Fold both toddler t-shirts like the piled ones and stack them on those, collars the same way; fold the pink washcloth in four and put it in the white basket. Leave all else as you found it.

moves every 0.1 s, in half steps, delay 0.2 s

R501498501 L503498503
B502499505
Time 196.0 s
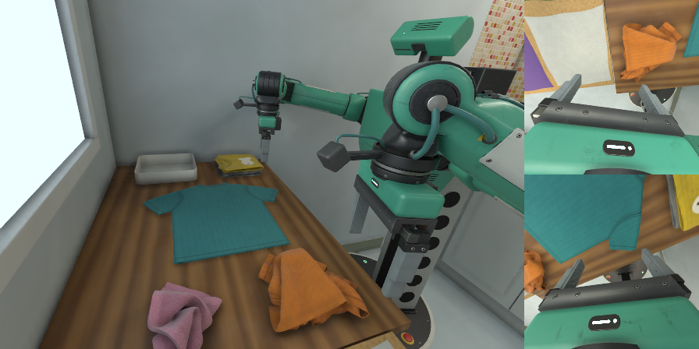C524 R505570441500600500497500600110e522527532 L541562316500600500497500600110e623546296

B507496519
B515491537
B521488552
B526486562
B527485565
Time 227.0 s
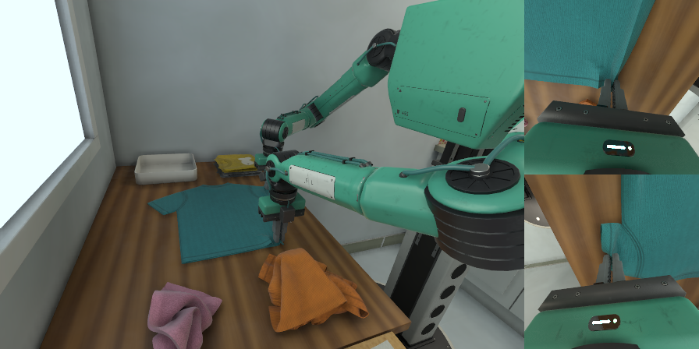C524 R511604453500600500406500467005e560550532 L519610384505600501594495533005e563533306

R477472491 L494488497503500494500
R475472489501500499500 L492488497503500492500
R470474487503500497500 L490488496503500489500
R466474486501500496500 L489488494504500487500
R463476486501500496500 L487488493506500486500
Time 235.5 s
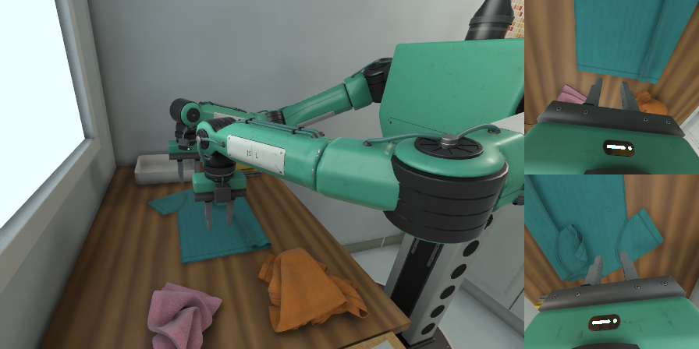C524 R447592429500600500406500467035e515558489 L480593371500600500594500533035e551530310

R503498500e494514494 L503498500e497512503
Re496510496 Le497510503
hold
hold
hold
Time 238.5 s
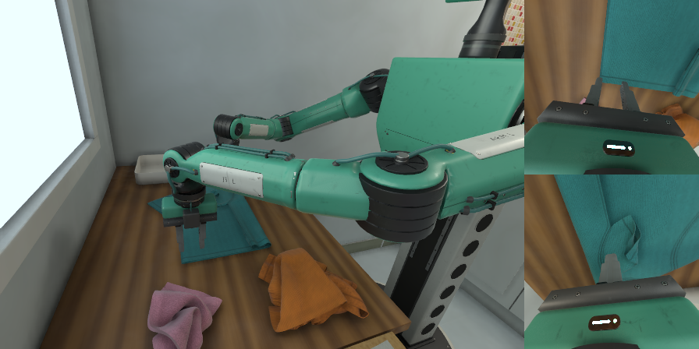C524 R476605439500600500406500467000e528565515 L465605364500600500594500533035e547537321

R499516496
R499514496
R496508496
R493502496
R487498493
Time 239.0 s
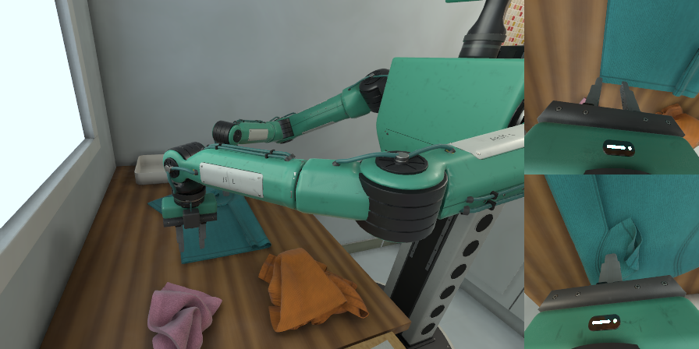C524 R475609438500600500406500467000e528566514 L465605364500600500594500533035e547537321

R482498490
R472498488
R465496487
R459496484
R455498483
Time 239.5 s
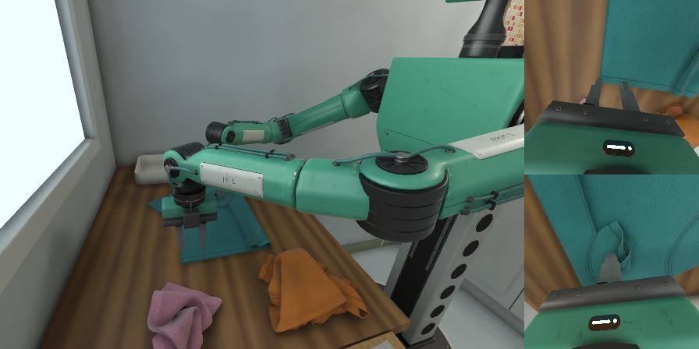C524 R468609436500600500406500467000e525566509 L465605364500600500594500533035e547537321

R451496481
R449496480501502501510
R448496478500502503507
R445496478500500503510
R441490480
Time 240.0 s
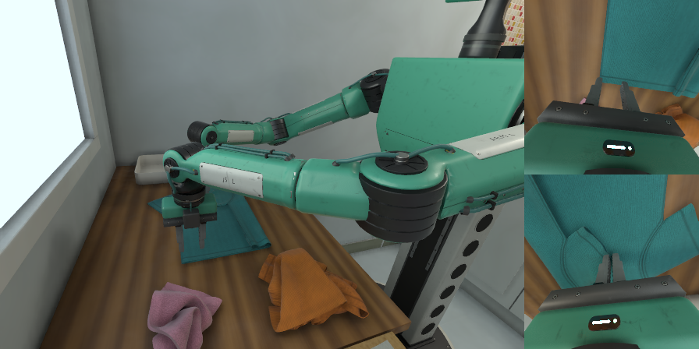C524 R455609431500600500405500468004e519564499 L465605364500600500594500533035e547537321

R435482480500500500520
R435478480
R435480480501500501503
R442486481
R451492484
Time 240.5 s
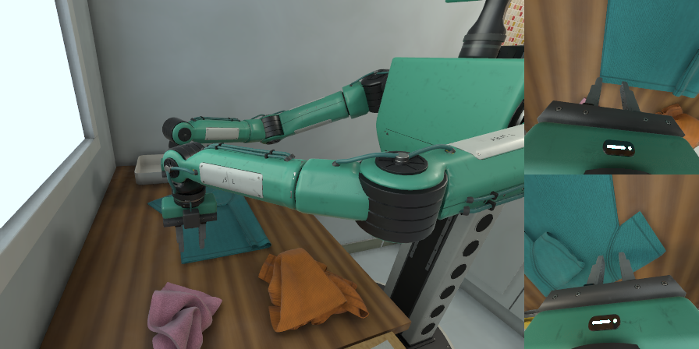C524 R438605426500600500406501467030e511558484 L465605364500600500594500533035e547537321

R456496487
R460498488
R466500488
R470502490
R475504491
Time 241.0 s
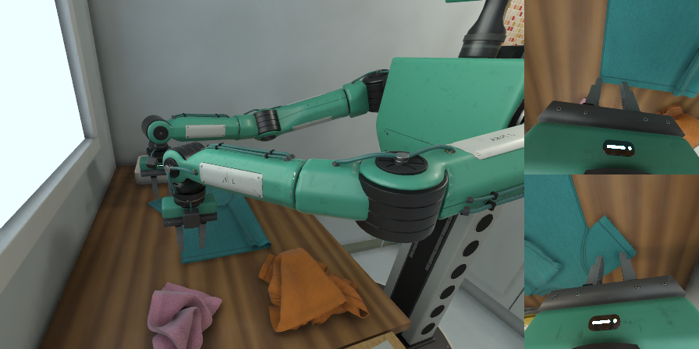C524 R426605423500600500406500467030e507551470 L465605364500600500594500533035e547537321

R482504493
R492502494
R499498499
hold
hold
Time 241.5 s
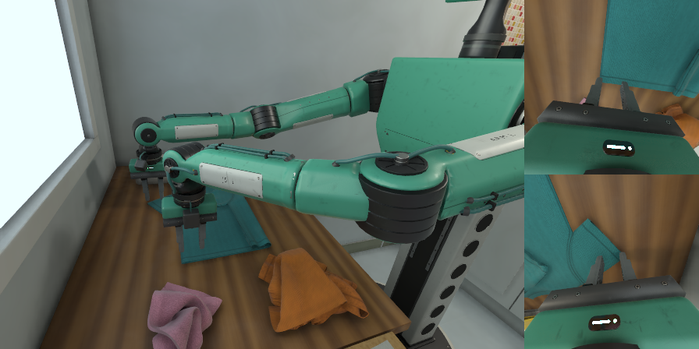C524 R421607421500600500406500467030e505547462 L465605364500600500594500533035e547537321

hold
R506506500 L500512497500498500497
R506516500 L499524496
R506522500499500499500 L499532496
R504520499 L499530496
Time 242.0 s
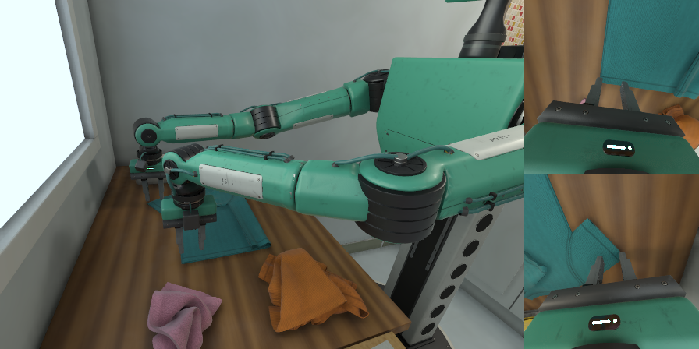C524 R421608421500600500406500467030e505548462 L465608364500600500594500534035e547538322

L500518497
L501504499
R504498501 L503496497500500500497
hold
hold
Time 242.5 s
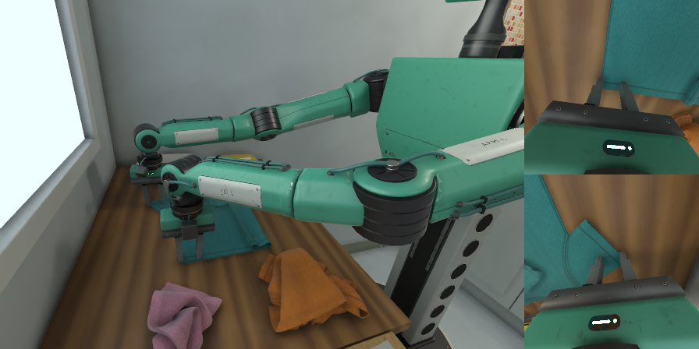C524 R421611421500600500406500467030e506548461 L464612364500600500594500534029e547541324

L503498500
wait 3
L503500500
R506500500 L503502500
R506502500 L501504499
L501504499
L503506500
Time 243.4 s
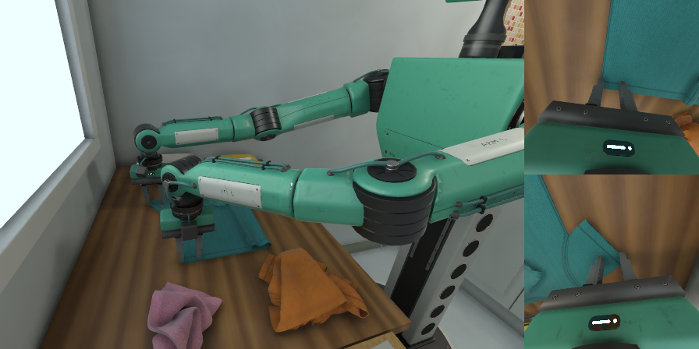C524 R421611421500600500406500467030e506549461 L464613364500600500594500534029e547541324

R504504499
hold
hold
R506504500500498500494 L504504499501500501495
L506504500
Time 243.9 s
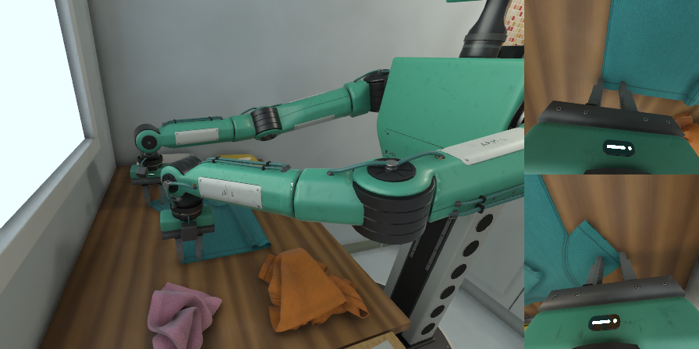C524 R421611421500600500406500467030e506548460 L464613364500600500594500534029e547541325

R507504501500500500495 L507506501500500500495
R510504501 L507504501
R510504501500500500494 L507504501500500500495
R508504503 L508506500
R508504503501500499496 L508504500500500500496
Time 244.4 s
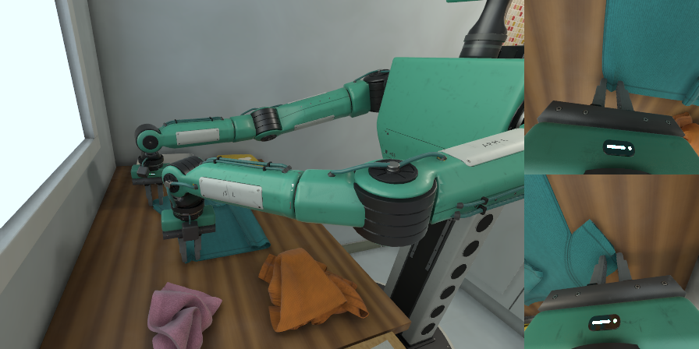C524 R422611421499600500406499467014e506550462 L465613364500600500594500534014e547541323

R510504501 L508504500
R510504501500500500497 L508506500500500500497
R510506501
R510506501499500499495 L508504500
R510504501 L508506500
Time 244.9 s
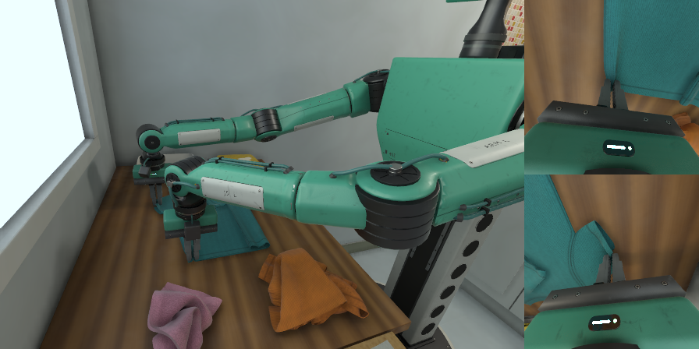C524 R423611422499600500406499467005e507551465 L466613364500600500594500533006e548541322

hold
L506506500
hold
L506504500
hold
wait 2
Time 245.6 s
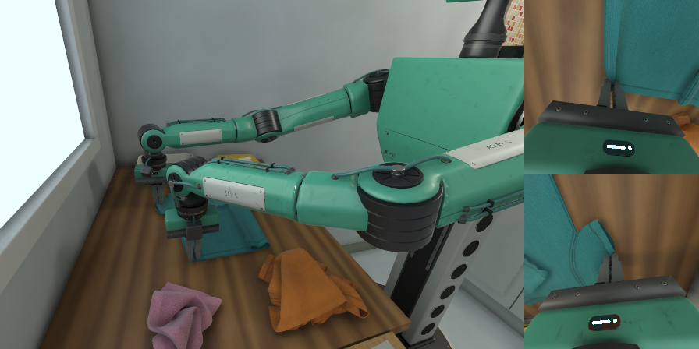C524 R423611422500600499406500467002e507551465 L466613364500600500594500534006e548541321

R508496503 L506502500
R513486504503500500500 L507498501500500503500
R516474504 L510492501
R518466504 L510488501499500504500
R521464507 L510486501499500504500
R523466506 L511486503499500504500
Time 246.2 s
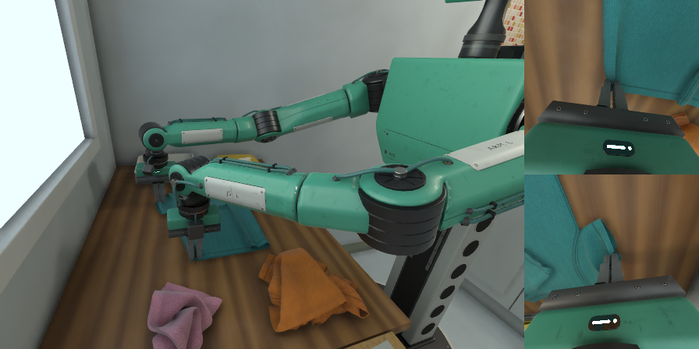C524 R425608423500600500406500467002e507552470 L467612365498600499594502534006e549541319

R524466507 L511484503499500507500
R525468506 L511486500
R517478506
L506496500
hold
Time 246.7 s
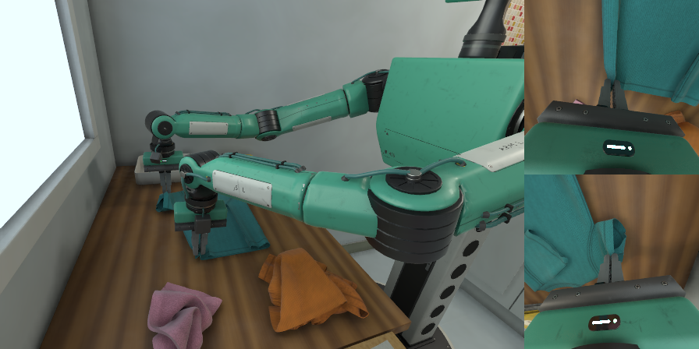C524 R431600425500600500406500467002e508553478 L469609365494600498594506533006e550540315

hold
R504498499
hold
R510492501 L506494500499500504500
R521480507 L507490501497500506500
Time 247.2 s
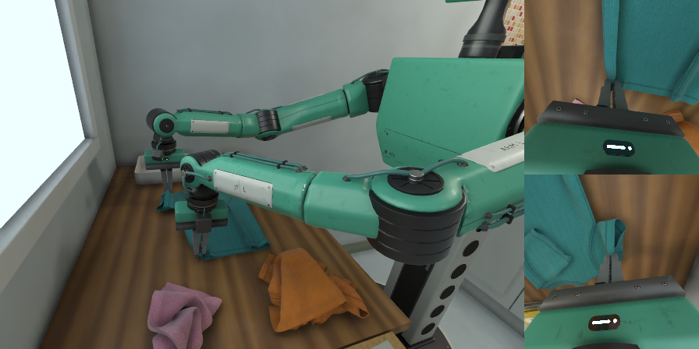C524 R431600425500600500406500467002e508553478 L470609366494600498594506533006e550540315

R532472510500500503500 L513488502497500508500
R540470512499500507500 L517486503497500508500
R544470513497500508500 L517486503497500511500
R548472514497500508500 L517486506497500511500
R549474516497500508500 L518488504494500511500
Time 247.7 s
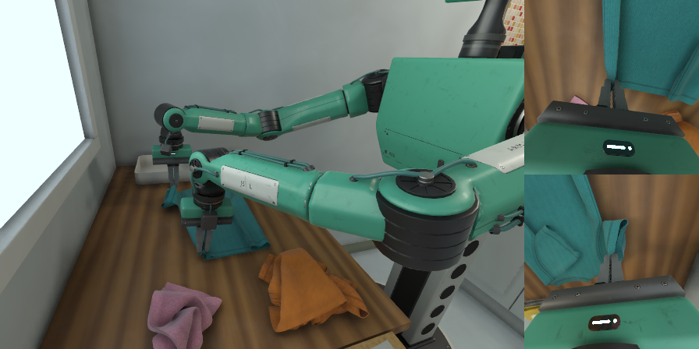C524 R437595427496600500406496467002e511556488 L472607367488599496594513533006e551539310

R552478516497500508500 L520488506494500511500
R554484517496500507500 L518490504497500511500
R554490517496500507500 L517494503497500511500
R554500517497500508500 L517496503497500511500
R554510517496500510500 L516498504496500510500e504494490
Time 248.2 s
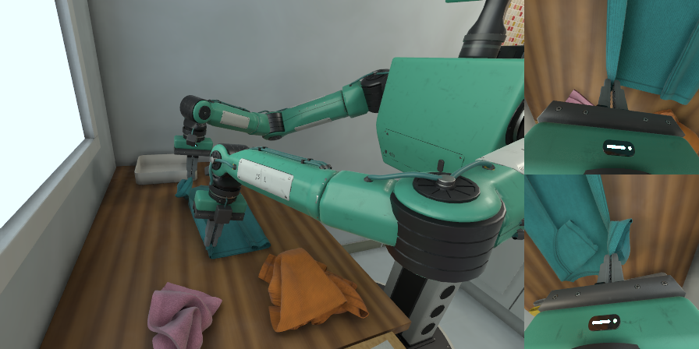C524 R450590432488599496406488467002e518560502 L476604368477597492592524532006e553538305

R554518517496500510500 L514502503496500510500
R554524517497500508500 L511502503496500510500
R552526516497500508500 L513504502499500510500
R547526513497500508500 L513504502497500508500
R541526513497500508500 L513506502497500508500
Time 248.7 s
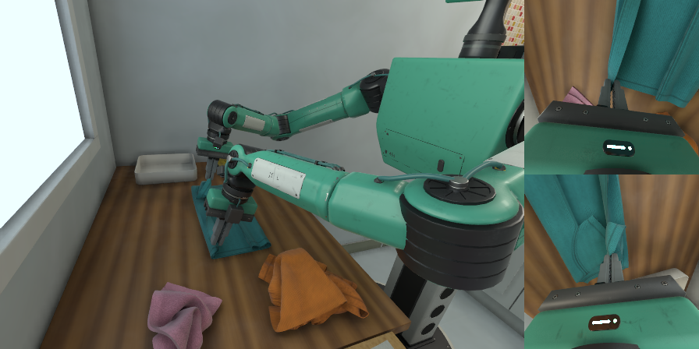C524 R465595437479598493408478468002e527564516 L479605369468594489589534531006e555538303

R534524512497500508500 L510506501497500508500
R532524510499498507500 L508508500497498508500
R528522509497500506500 L510508501497500508500
R525522506497500506500 L510510501497500508500
R521518504497500506500 L507508501497500506500
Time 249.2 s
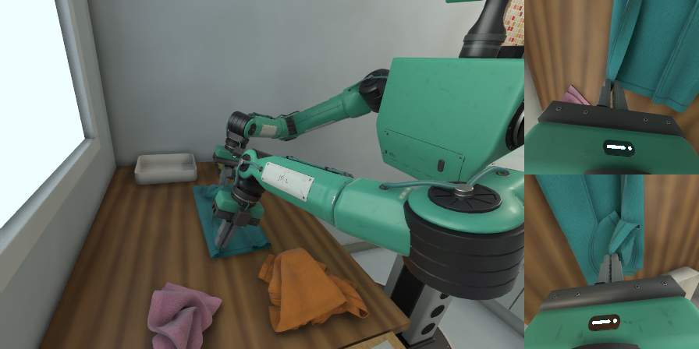C524 R473601440473596491410471468002e536566524 L481607370461591486586541531006e556539302

R518518504500500506500 L506508500497500506500
R516516504499500504500 L506508500497500506500
R511510503499500504500
R507504501 L503500500500500503500
hold
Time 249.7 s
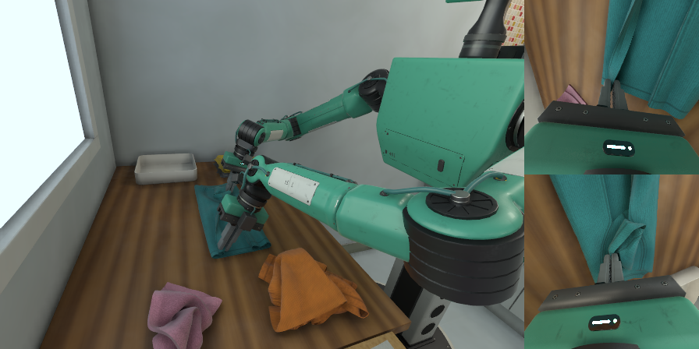C524 R478606441469594489411467469002e540566528 L483609370457589484584546530006e556541302

hold
hold
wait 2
R500496500
hold
hold
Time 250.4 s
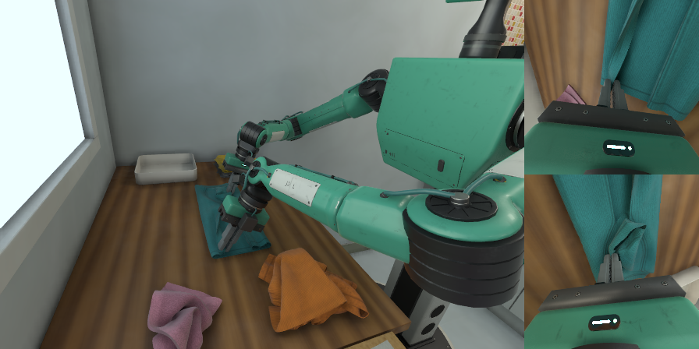C524 R478607442468594489411466469002e540566528 L483609370456588484583547530006e556541302

hold
R507498501501500496500
R511498503503500492500
R516496504504500487500
R520496506506500486500
R521496507506500486500
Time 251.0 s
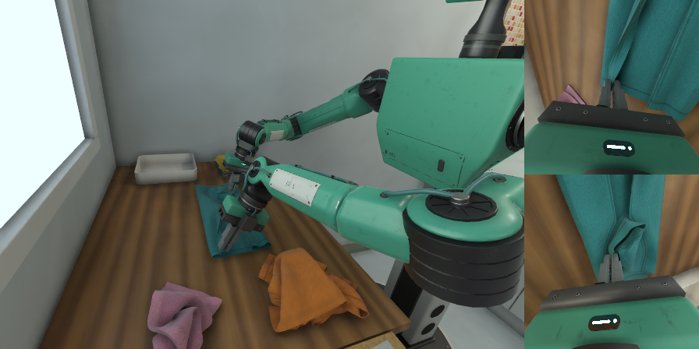C524 R480607443475596491409473468002e539566528 L483609370456588484583547530006e556541302

R520496506504500484500
R517496506504500484500
R514496506504500487500
R511498503
R506498500
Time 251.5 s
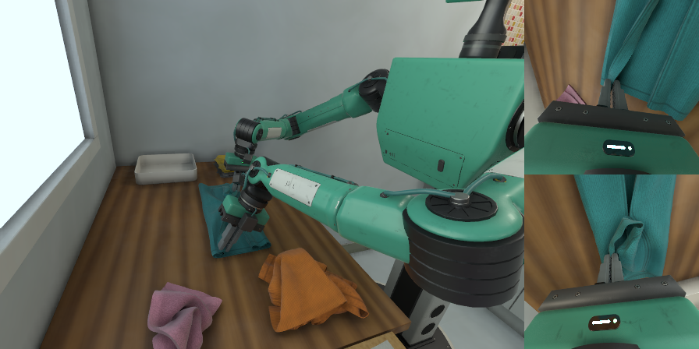C524 R484606444487599495407486467002e538565527 L483609370456588484583547529006e556541302

hold
hold
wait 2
R496488496 L496498496501500499500
R487480493 L490496493501500496500
R482476493 L487494493503500494500
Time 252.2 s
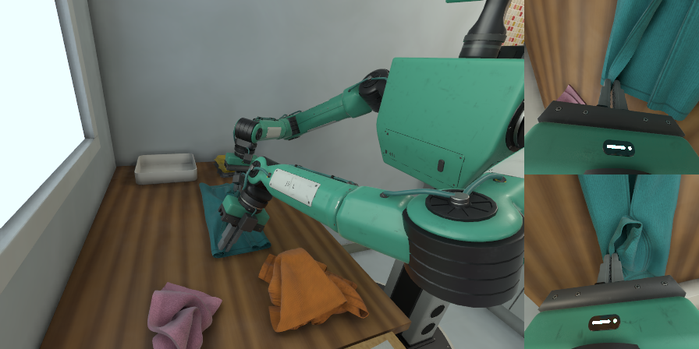C524 R483605444487599495407486467002e537565526 L482609370457589485584546530005e556541302

R480474491 L486494494503500494500
R476472490 L484494493503500494500
R472472488 L484492493503500492500
R470472487 L484492493503500492500
R468472484 L486494494503500492500
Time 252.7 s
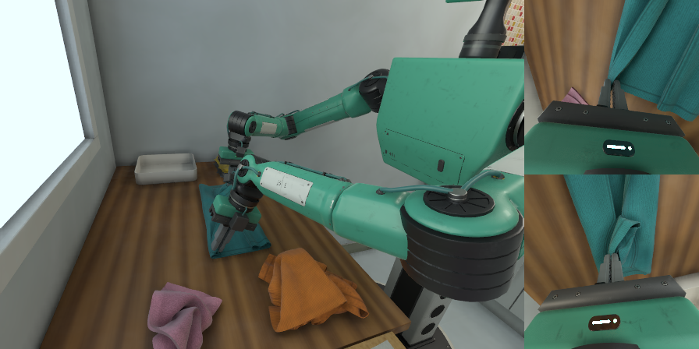C524 R476599442487599495407486467002e532564522 L477608368463592487587539531005e555540303

R465474484 L489494494503500492500
R461480483 L489494494503500492500
R453482481503500500500 L489494494504500490500
R448484478 L492494494504500490500
R439486476501500499500 L494494494504500490500
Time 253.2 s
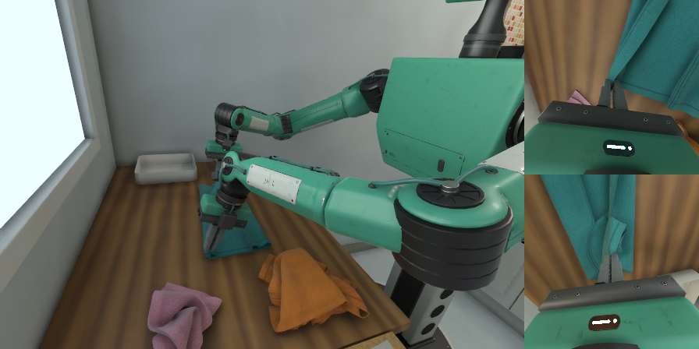C524 R466594438487599496407487467002e526563514 L474607367470595489589532532005e554539306

R429486471500500497500 L494494497504500490500
R427486468501500496500 L496496499504500490500
R432488471 L499496499504500490500
R448492478501500499500 L503496497504500490500
R466494486501500499500 L504496499503500492500e494496511
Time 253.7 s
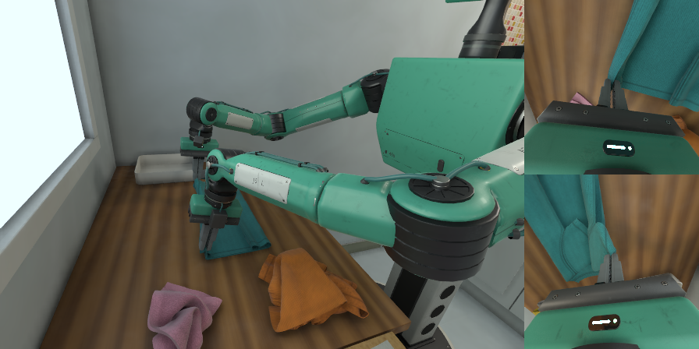C524 R448591431491600497406490467002e516559499 L472607367479598493592522533005e552539308

R490496496500500503500 L506496500500500497500
R511498503499500507500 L507496501499500504500
R534500512497500508500 L510496501497500508500
R548500514497500508500 L513496502497500508500
R554504517497500506500 L514496503497500508500
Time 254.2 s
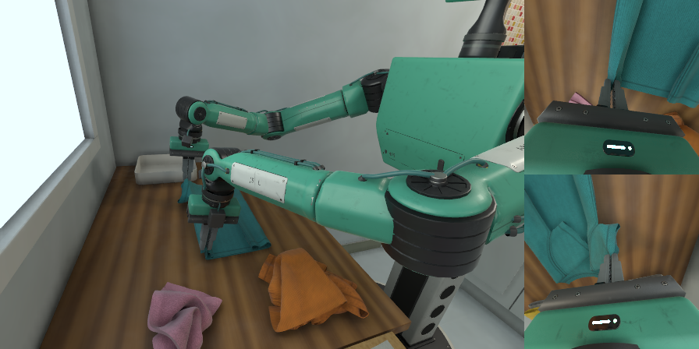C524 R447591430488599496407487467002e516559498 L473606367480598493592521533005e552538308

R558506519497500506500 L517496503497500508500
R556506517497500506500 L517496506497500508500
R554504517499500507500 L516496504497500508500
R547508516497500508500 L514498503497500508500
R541512513497500508500 L513500502497500508500
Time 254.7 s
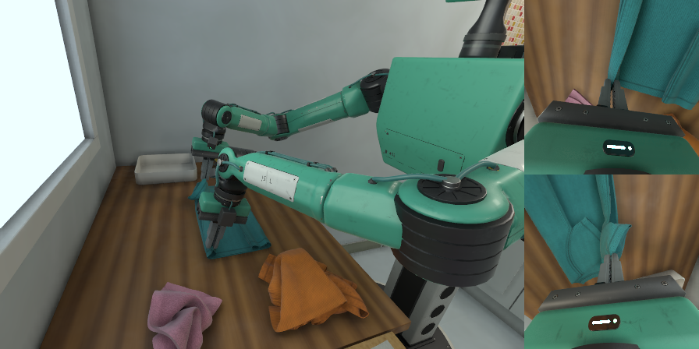C524 R460593435481598494408480467002e524562511 L477606368472596490590529532005e554538305

R535518510496500507500 L513502502497500508500
R532520510497500508500 L510504501497500508500
R531524509497500508500 L510506501497500508500
R531526509497500508500 L510506501499500507500
R527528507497500506500 L510506501497500506500
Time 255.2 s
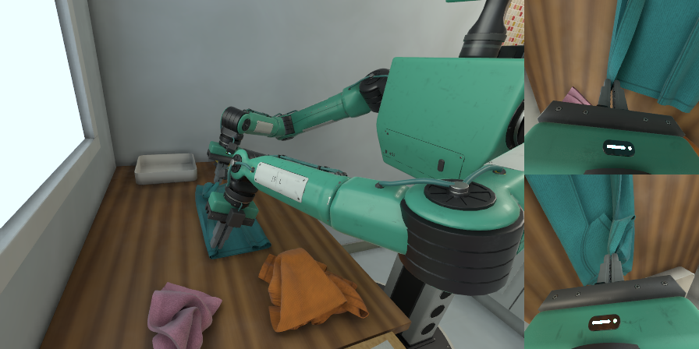C524 R469598438474596491409472468002e532564521 L479607369465593488588537531005e555539303

R524526507497500506500 L508506500497500506500
R521524507499500507500 L507508501499500504500
R520522506499500507500 L506506500499500504500
R511512503
hold
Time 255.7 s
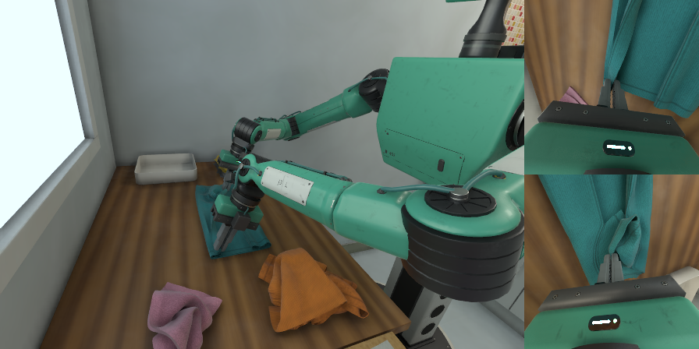C524 R475605440468594489411466469002e538566527 L481609369461591486586541530005e556540303

hold
hold
hold
hold
R504498499501500499510 L504498499501500499497
R504498499501500496506 L506498500503500494503e496496504
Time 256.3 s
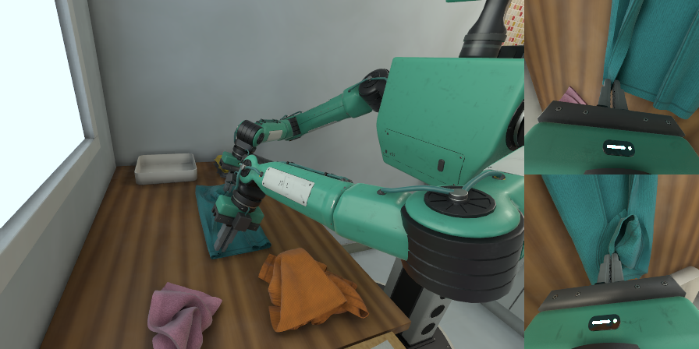C524 R475606441468594489411466469002e539566527 L481609370461591486586542530005e556540303

R504498499503500494500 L506498500504500490500e496494504
R506498500501500493505 L504498501504500490503
R506498500501500493500 L506498500504500490500
R507498501501500493504 L507498501504500487504
R507498501503500492500 L507498501506500486500
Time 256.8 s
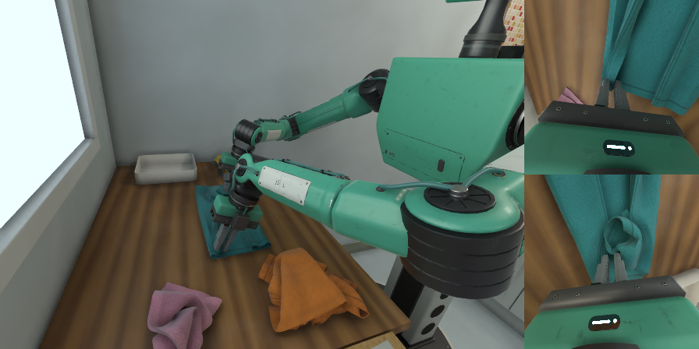C524 R476606441473596491409472468015e537566526 L481609370469594489589533532014e555539303

R507498501503500492504 L507500501506500486504
R510498501504500490500 L507500501506500486500
R511498503504500490500 L510498501506500486500
R518498504504500490500 L516498504506500486500
R527498507504500487500 L520498506504500487500
